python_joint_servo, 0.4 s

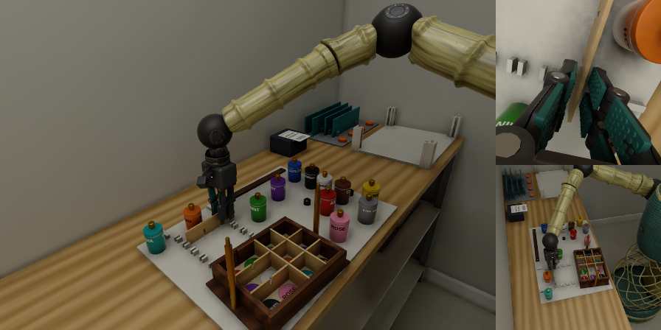R joints 111 7 56 84 -63 -63 -33, 786 125 914, 0 1 -100, 99 11 1, 16. Torso joints 625. Base. Camera 187 482 1390, 71 -54 -44, -63 -78 -6
arm.servo_j([1.941, 0.125, 0.980, 1.463, -1.096, -1.103, -0.570])
arm.gripper.move(0.016)
torso.move(0.625)
base.move(0.000, 0.000, 0.000)

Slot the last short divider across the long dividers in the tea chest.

arm.servo_j([1.940, 0.099, 0.983, 1.446, -1.086, -1.103, -0.562])
